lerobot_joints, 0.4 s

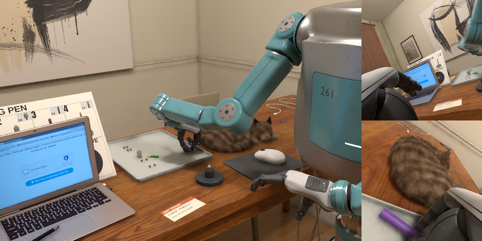R joints 46 2 69 77 -71 -107 121, 278 -550 19, -3 -15 -99, -98 19 0, 2, tips 15 33 124, 16 57 125, 6 44 73. L joints 26 52 -66 125 -2 -8 59, 342 27 113, 12 -66 -74, -61 54 -58, 96, tips 15 12 123, 21 -106 124, 4 -106 125. Torso joints 295. Base. Camera 823 566 535, -40 -86 -31, -90 43 -4
{"right_j1.pos": 46.0, "right_j2.pos": 1.6, "right_j3.pos": 68.8, "right_j4.pos": 77.3, "right_j5.pos": -71.2, "right_j6.pos": -106.6, "right_j7.pos": 120.5, "right_grip.pos": 3, "right_thumb_x.pos": 15.4, "right_thumb_y.pos": 33.0, "right_thumb_z.pos": 124.1, "right_index_x.pos": 16.0, "right_index_y.pos": 57.1, "right_index_z.pos": 125.1, "right_middle_x.pos": 6.1, "right_middle_y.pos": 43.7, "right_middle_z.pos": 73.0, "left_j1.pos": 25.8, "left_j2.pos": 52.4, "left_j3.pos": -66.2, "left_j4.pos": 124.6, "left_j5.pos": -1.8, "left_j6.pos": -8.2, "left_j7.pos": 59.3, "left_grip.pos": 100, "left_thumb_x.pos": 15.2, "left_thumb_y.pos": 12.0, "left_thumb_z.pos": 123.1, "left_index_x.pos": 21.2, "left_index_y.pos": -105.7, "left_index_z.pos": 124.2, "left_middle_x.pos": 4.1, "left_middle_y.pos": -106.2, "left_middle_z.pos": 125.3, "t1.pos": 295.5, "forward.pos": 0.0, "left.pos": 0.0, "turn_left.pos": 0.0}

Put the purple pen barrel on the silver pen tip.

{"right_j1.pos": 46.2, "right_j2.pos": 1.5, "right_j3.pos": 68.6, "right_j4.pos": 77.7, "right_j5.pos": -71.5, "right_j6.pos": -107.0, "right_j7.pos": 120.2, "right_grip.pos": 0, "right_thumb_x.pos": 17.4, "right_thumb_y.pos": 52.1, "right_thumb_z.pos": 117.1, "right_index_x.pos": 18.8, "right_index_y.pos": 40.8, "right_index_z.pos": 118.0, "right_middle_x.pos": 6.1, "right_middle_y.pos": 43.8, "right_middle_z.pos": 68.9, "left_j1.pos": 25.8, "left_j2.pos": 52.4, "left_j3.pos": -66.2, "left_j4.pos": 124.6, "left_j5.pos": -1.8, "left_j6.pos": -8.2, "left_j7.pos": 59.3, "left_grip.pos": 100, "left_thumb_x.pos": 15.2, "left_thumb_y.pos": 12.0, "left_thumb_z.pos": 123.1, "left_index_x.pos": 21.2, "left_index_y.pos": -105.7, "left_index_z.pos": 124.2, "left_middle_x.pos": 4.1, "left_middle_y.pos": -106.2, "left_middle_z.pos": 125.3, "t1.pos": 295.5, "forward.pos": 0.2, "left.pos": 0.3, "turn_left.pos": 0.0}
